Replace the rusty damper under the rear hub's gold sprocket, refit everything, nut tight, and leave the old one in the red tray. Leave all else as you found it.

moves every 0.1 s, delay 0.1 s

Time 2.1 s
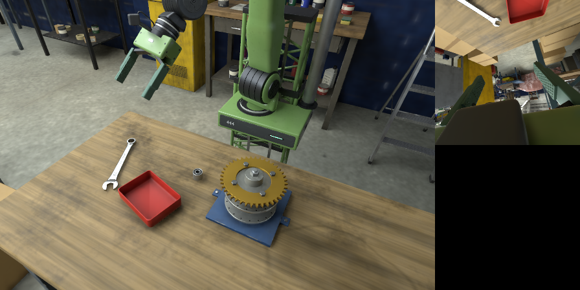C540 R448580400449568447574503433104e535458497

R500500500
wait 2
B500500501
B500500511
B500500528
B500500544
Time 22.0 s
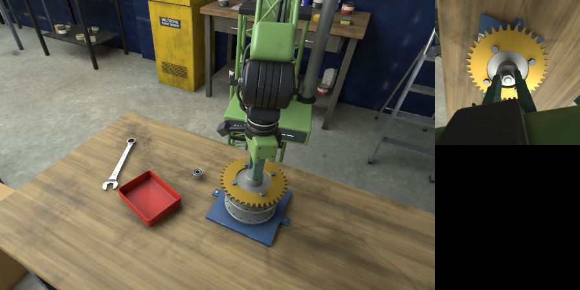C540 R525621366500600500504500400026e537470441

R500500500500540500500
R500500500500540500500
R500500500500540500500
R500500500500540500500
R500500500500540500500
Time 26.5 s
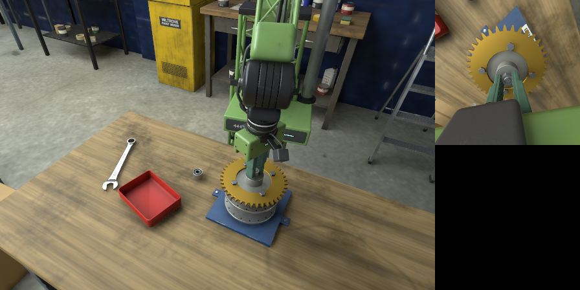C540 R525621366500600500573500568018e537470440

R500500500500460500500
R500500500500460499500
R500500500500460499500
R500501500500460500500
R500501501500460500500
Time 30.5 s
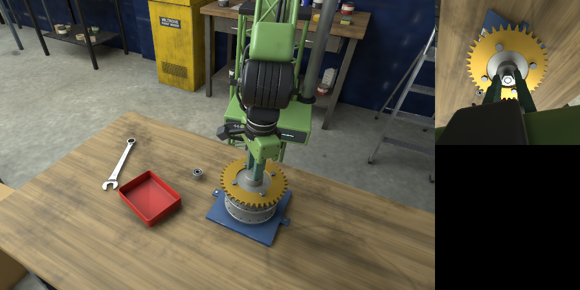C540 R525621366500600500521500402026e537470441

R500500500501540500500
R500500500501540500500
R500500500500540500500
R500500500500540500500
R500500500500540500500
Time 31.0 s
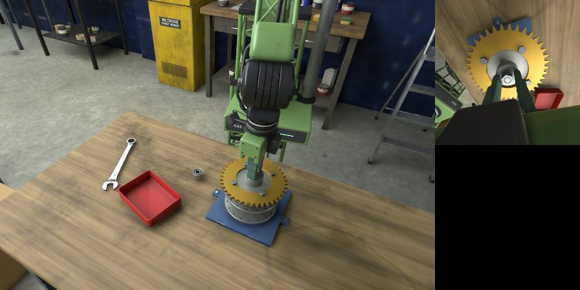C540 R525621366500600500447500415026e537470440

R500500500500540500500
R500500500500540500500
R500500500500540500500
R500500500500540500500
R500500500500540500500
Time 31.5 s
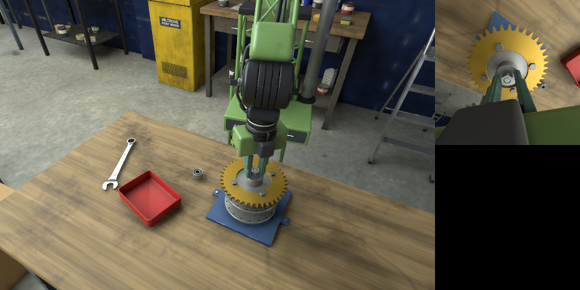C540 R525621366500600500403500477026e537470440

R500500500500540500500
R500500500500540500500
R500500500500540500500
R500500500500540500500
R500500500500540500500
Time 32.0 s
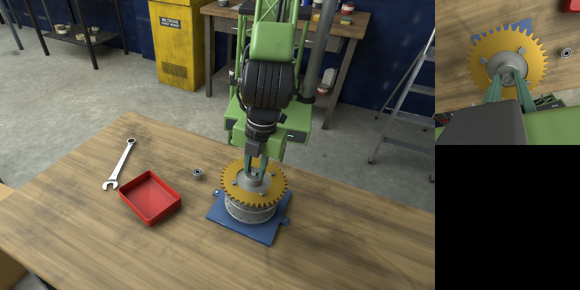C540 R525621366500600500414500552026e537470440

R500500500500540500500
R500501500500540500500
R501500500500540500500
R501500500500540500500
R500500500500540500500
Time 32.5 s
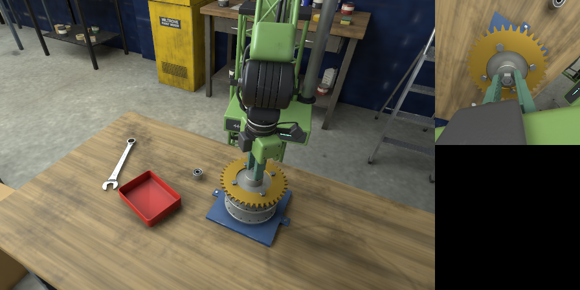C540 R525621366500600500475500597026e537470440

R499500500500540500500
R500500500500540500500
R500500500500540500500
R500500500500540500500
R500500500500540500500
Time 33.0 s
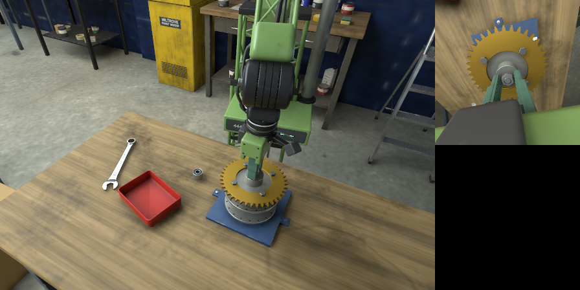C540 R525621366500600500550500587026e537470440

R500500500500539500500
R500500500500539500500
R500500500500540500500
R500500500500540500500
R500500500500534500500
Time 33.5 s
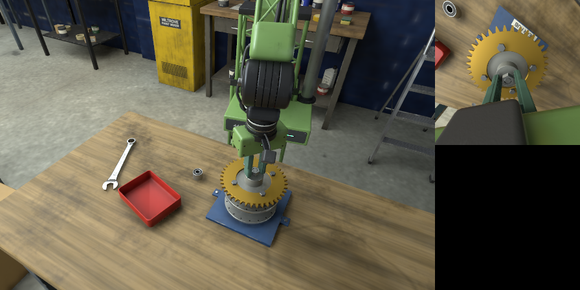C540 R525621366500600500596500527026e537470440

R500500500500518500500
hold
hold
hold
R500500500500500500474
hold
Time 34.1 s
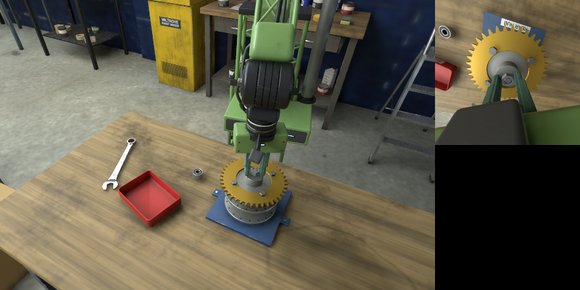C540 R525621366500600500600500504026e537470440

hold
hold
hold
hold
R500500500500494500500
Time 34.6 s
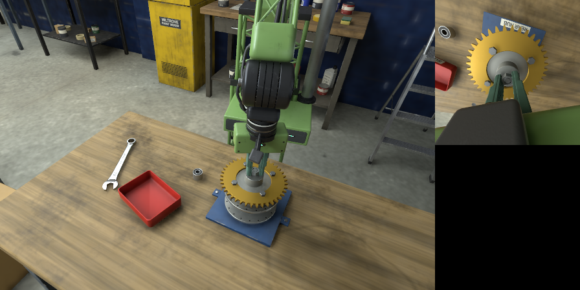C540 R525621366500600500600500504018e537470440

R500500500500478500500
R500500500500465500500
R500500500500460500500
R500500500500460500500
R500500500500460500500
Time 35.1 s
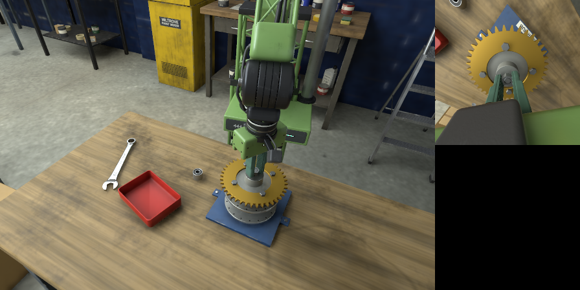C540 R525621366500600500584500555018e537470440

R500500500500460500500
R500500500500460500500
R500500500500460500500
R500500500500460500500
R500500500500460500500
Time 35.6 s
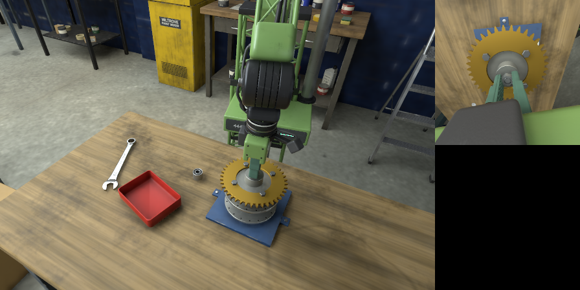C540 R525621366500600500522500598018e537470440

R500500501500460500500
R500500501500460500500
R500500501500460500500
R500500501500460500500
R500500501500460500500
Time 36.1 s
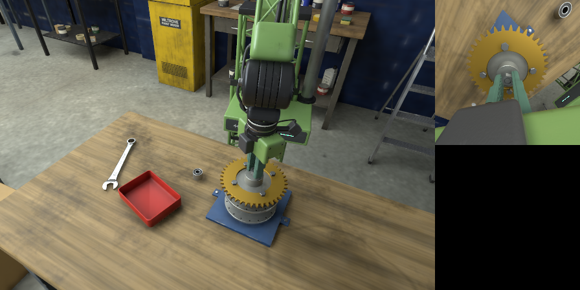C540 R525621366500600500447500585018e537470440

R500500501500460500500
R500500501500460500500
R500500501500460500500
R500500501500460500500
R500501501500460500500
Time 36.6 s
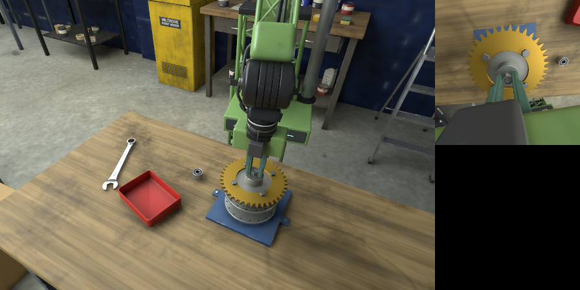C540 R525621366500600500403500524018e537470440

R500501501500460500500
R500501501500460500500
R500501501500460500500
R500501501501460500500
R499501501501460500500
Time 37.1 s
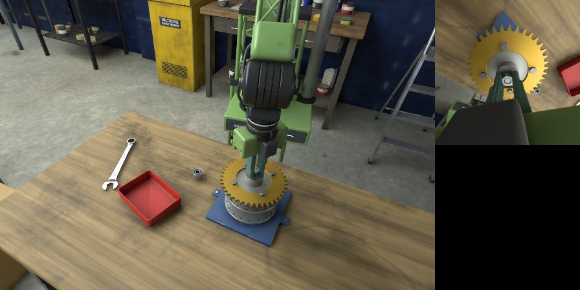C540 R525621366500600500414500449018e537470441

R499501501500460500500
R499501501500460500500
R500501501500460500500
R499501501500460500500
R499501501501460500500
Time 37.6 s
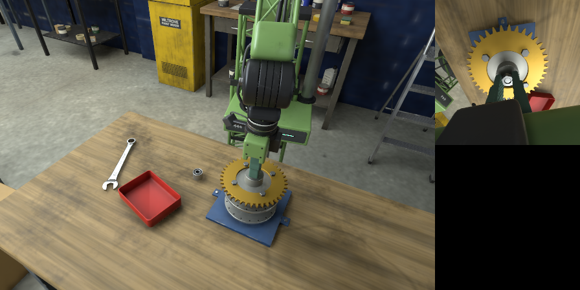C540 R525621366500600499474499403018e537470441

R499501501500460500500
R499501501500460500500
R499501501501460500500
R499501500500469500500
R499501500500486500500
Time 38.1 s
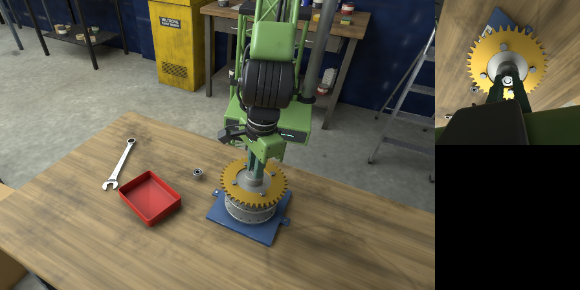C540 R525621366500600500548500412018e537470441

hold
hold
R499501500500500501510
R499501500500500501508
hold
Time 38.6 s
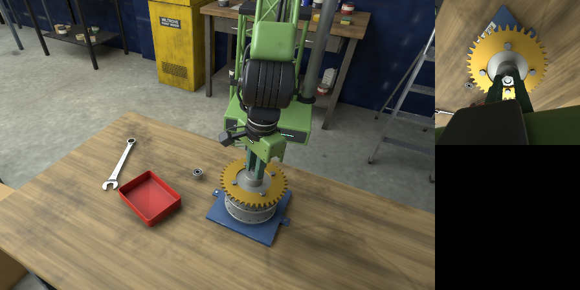C540 R525621366500600500554500416026e537470441

hold
hold
R500498500
R500496500500503500500
R500497500500517500500
R500499500500533500500
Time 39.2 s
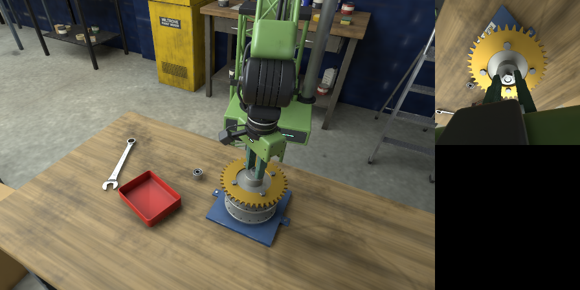C540 R525620366500600500549500413026e537470441

R500500500500539500500
R500500500500540500500
R500500500500540500500
R500500500500540500500
R500500500500540500500
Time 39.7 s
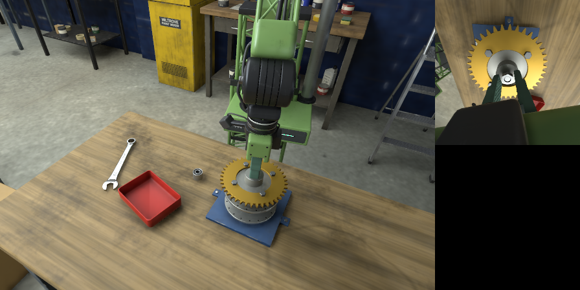C540 R525620366500600500476500403026e537470441

R500500500500540500500
R500500500500540500500
R500500500500540500500
R500500500500540500500
R500500500500540500500
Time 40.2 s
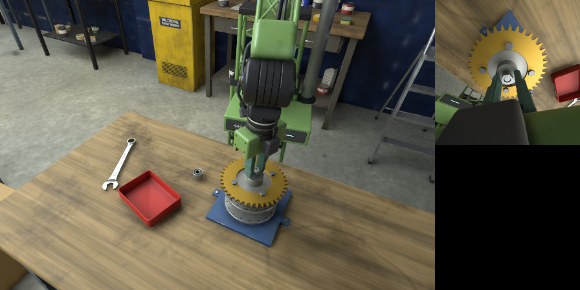C540 R525620366500600500411500454026e537470441

R500500500500540500500
R500500500500540500500
R500500500500540500500
R500500500500540500500
R500500500500540500500
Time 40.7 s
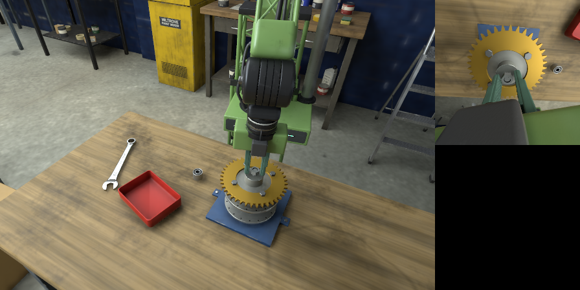C540 R525620366500600500402500522026e537470441

R500500500500540500500
R500500500500540500500
R500500500500540500500
R500500500500540500500
R500500500500540500500
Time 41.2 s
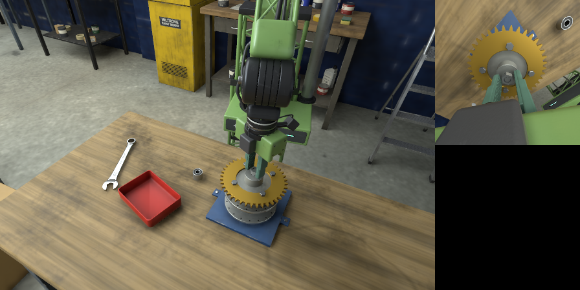C540 R525620366500600500452500588026e537470441

R500500500500540500500
R500500500500540500500
R500500500500540501500
R500500500500539501500
R501500500500539500500
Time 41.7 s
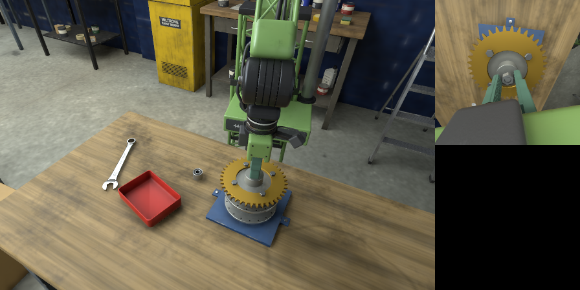C540 R525620366500600500520500598026e537470441

R500500500500540500500
R500500500500540500500
R500500500500540500500
R500500500500540500500
R500500500500540500500
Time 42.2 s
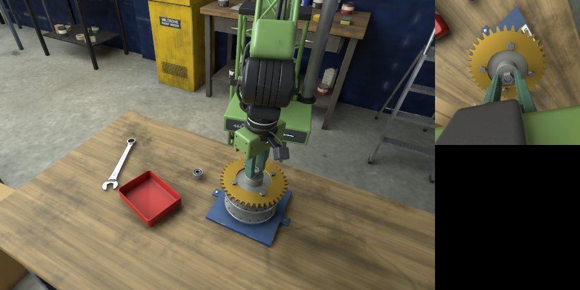C540 R525620366500600500582500557026e537470441

R500500500500540500500
R500500500500535500500
R500500500500520501500
hold
hold
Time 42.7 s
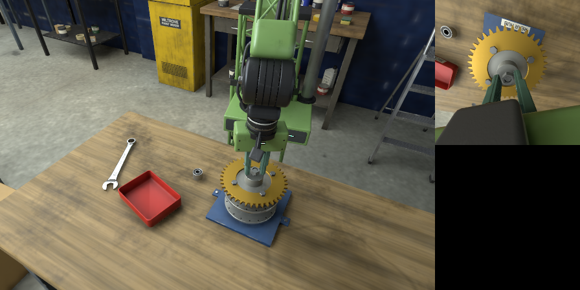C540 R525620366500600500600500504026e537470441

hold
R500500500500500500474
hold
hold
hold
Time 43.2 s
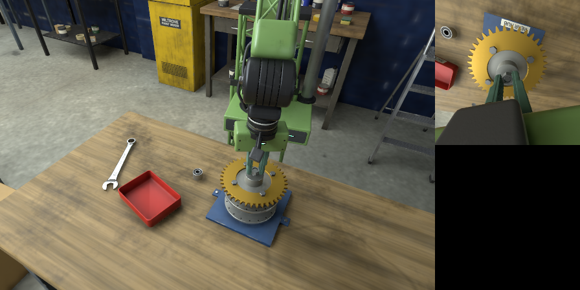C540 R525620366500600500600500504019e537470441

hold
hold
R500500500500495500500
R500500500500479500500
R500500500500466500500
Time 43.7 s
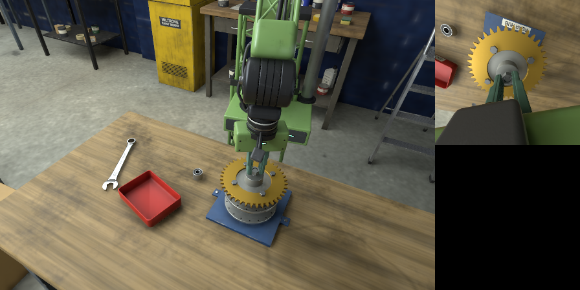C540 R525620366500600500599500511018e537470441

R500500500500461499500
R500500500500461499500
R500500500500461500500
R500500500500461500500
R500500500500461500500
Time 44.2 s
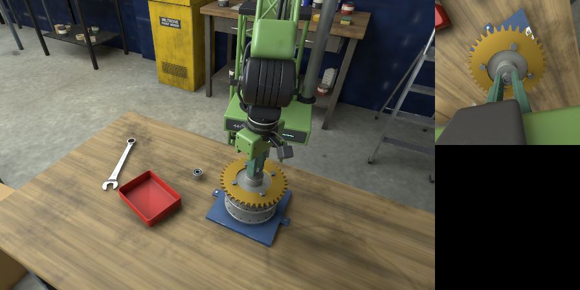C540 R525620366500600500565500576018e537470441

R500500500500460500500
R500501500500460500500
R500501500500461500500
R500501500500461500500
R500501500500461500500
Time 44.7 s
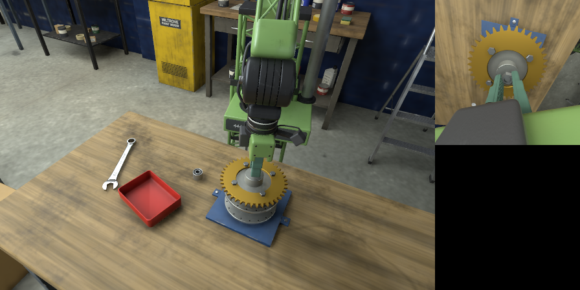C540 R525620366500600500495500600018e537470441

R500501500500461500500
R500501500500460500500
R500501500501460500500
R500501500501461500500
R500501500500461500500
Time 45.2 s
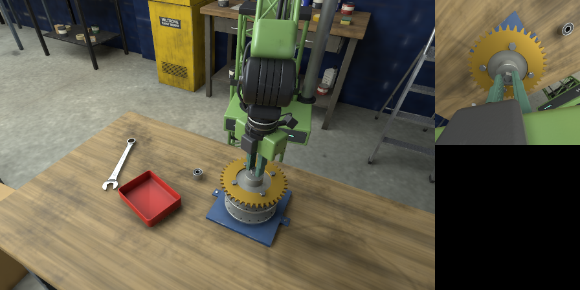C540 R525620366500600500422500563018e537470441

R500501500500461500500
R500501500500461500500
R500501500500460500500
R500501500500460500500
R500501500500461500500
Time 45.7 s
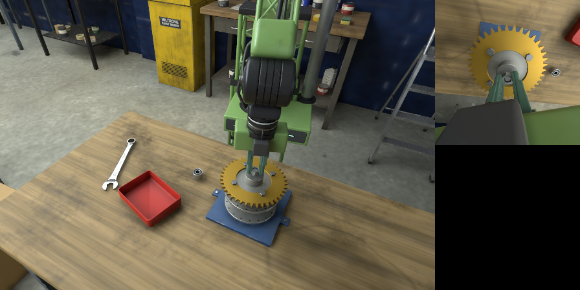C540 R525620366500600500400500492018e537470441

R500501500500461500500
R500501500500461500500
R500501500500461500500
R500501500500460500500
R500501500500460500500
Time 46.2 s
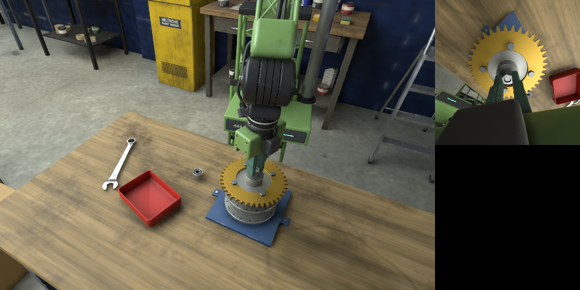C540 R525620366500600500428500431018e537470441

R500501500500461500500
R500501500500461500500
R500501500500461500500
R500501500500461500500
R500501500500460500500
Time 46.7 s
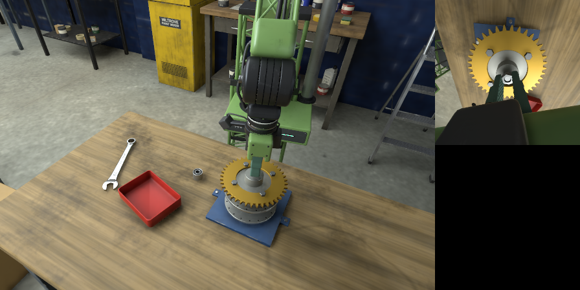C540 R525620366500600500503500400018e537470441

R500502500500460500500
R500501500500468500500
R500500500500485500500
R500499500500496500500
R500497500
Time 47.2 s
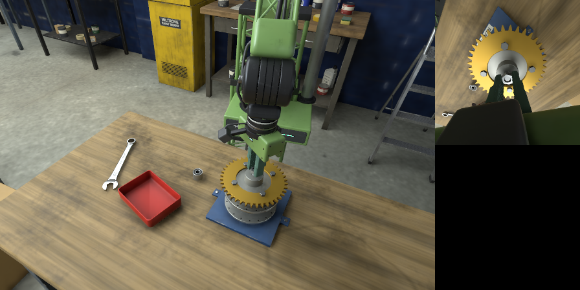C540 R525620366500600500546500411018e537470442

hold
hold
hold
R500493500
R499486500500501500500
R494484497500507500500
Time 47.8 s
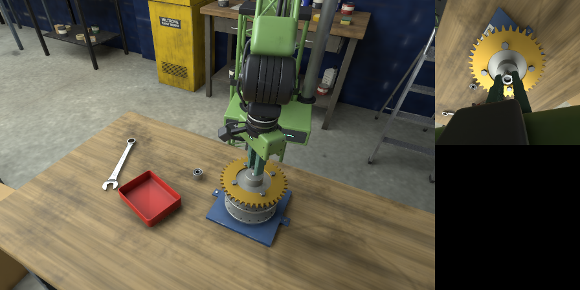C540 R525617366500600500546500411018e538469444

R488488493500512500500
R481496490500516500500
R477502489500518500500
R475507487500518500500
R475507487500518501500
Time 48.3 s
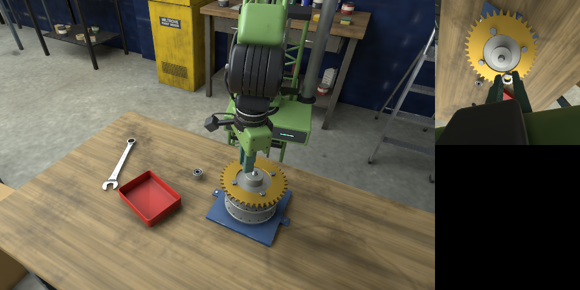C540 R517613362500600500524500403019e534469443

R476508487500518501500
R476510487500518500500
R476511487500518500500
R476512487500518500500
R477512488499518500500
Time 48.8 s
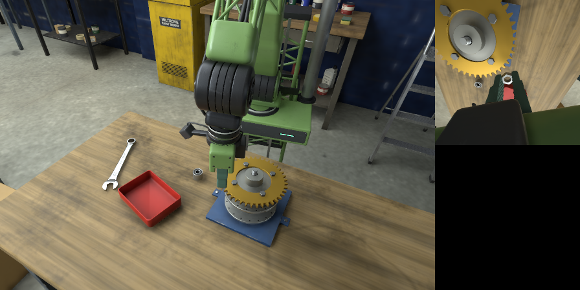C540 R504618354500600500489500401018e526474433

R477515489499519501500
R478517489500518501500
R479520489500518500500
R480523490500518500500
R483525491500518500500
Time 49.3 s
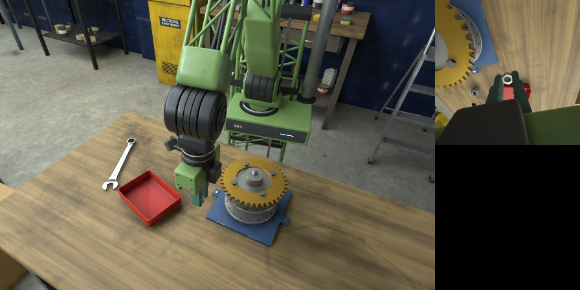C540 R491627348500600500455500411018e518481423

R487527492500518500500
R489530494500518500500
R492531496500518500500
R495530498499517501500
R499525499499514501500
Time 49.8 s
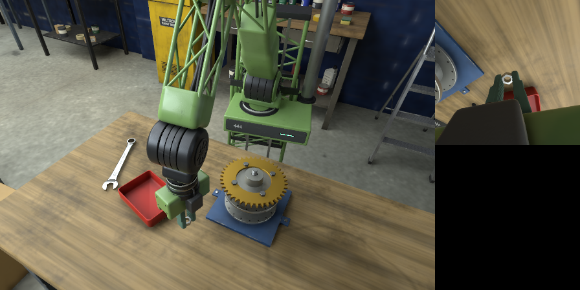C540 R484643344500600500427501432018e510490411

R500520500500510500500
R500516500
R500512500500501500500
R500507500
R500503500
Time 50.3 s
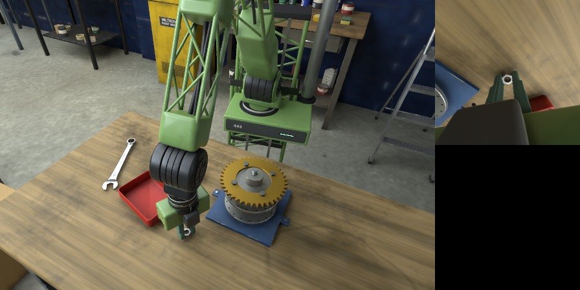C540 R484654343500600500417500444018e508495405

R500501500
hold
hold
R500501500500500500510
R500501500500500500509
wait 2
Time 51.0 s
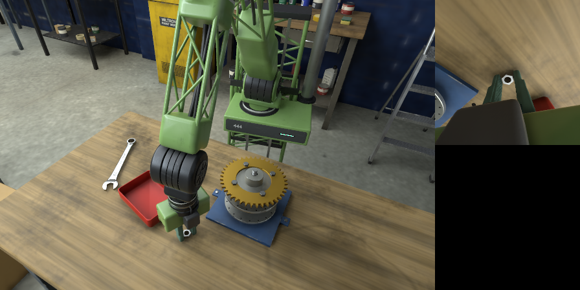C540 R484655343500600500417500444027e508496404

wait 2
R500493500
R500486500499501500529
R500479499496504501500
R500474498493508502500
R502467499491511503500
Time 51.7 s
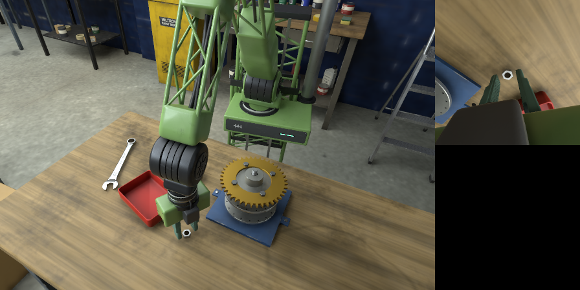C540 R484649343499600497416498446039e509492408

R504463499490513503500
R508462502489514502500
R512462505489513501500
R520462508490513500500
R527464511490514499500
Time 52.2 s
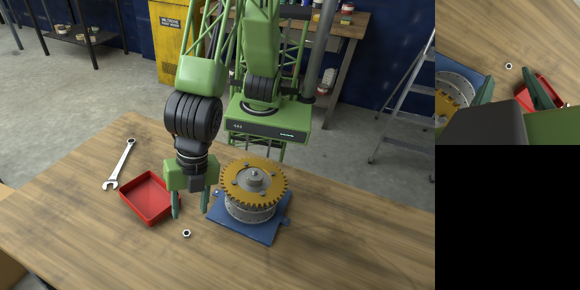C540 R487629344492597479406486470056e518479427

R533469516491513497500
R537475519493512496500
R541481521496512495500
R544485523498512494500
R543491523500511493500
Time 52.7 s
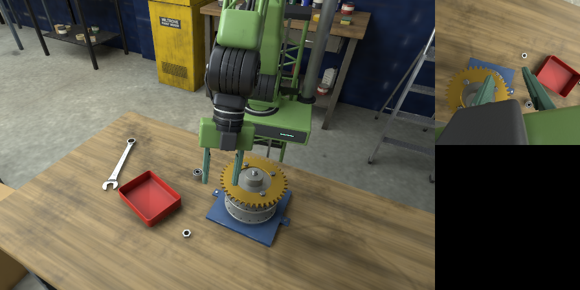C540 R506613353491594467401489497056e532467448

R541498522501510493500
R531510517502509495500
R518519510502508496500
R508524504
R502522501
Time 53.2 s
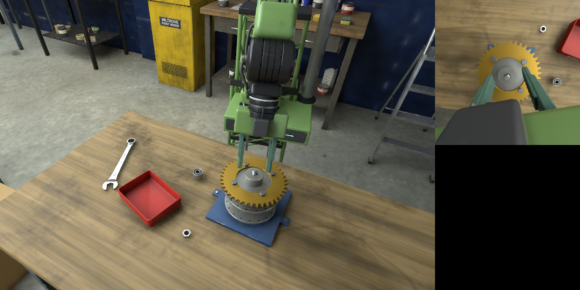C540 R524615364494595469401499516056e539465455

R500518500500500499500
R500514500
R500509500
R500505500
hold
